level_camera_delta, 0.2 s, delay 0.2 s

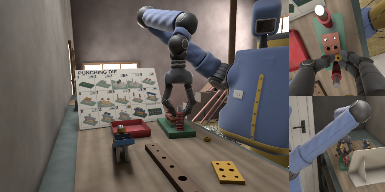R 132 190 779, 1 100 0, 100 -1 -9, 10, tips 0 -16 176, 15 17 177, -15 15 177. Camera 281, 0 15 99, 100 3 0

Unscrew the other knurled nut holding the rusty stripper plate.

R501500498500414501490t500514495i500489496m500491497
